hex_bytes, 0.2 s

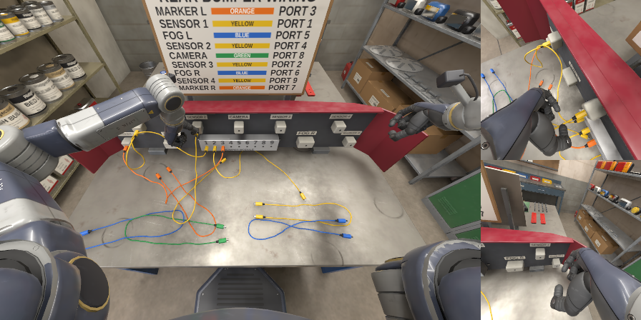R 435 339 370, -33 93 19, 49 0 87, 16, tips 17 25 106, 17 68 107, 7 44 74, -10 40 66, -21 39 59. L -185 442 453, 46 83 33, 87 -49 0, 15, tips 17 -26 106, 17 -68 108, 7 -44 74, -10 -40 66, -21 -39 60. Base. Head 0 52. Camera 1439, 0 79 61, 100 0 0

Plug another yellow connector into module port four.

7FE7FD7FE800800800D6980080080080080080080080080080080080080080080064575F7B08AF7EA8E7D8C800800800800800800800800800800800800800800800800800800800800
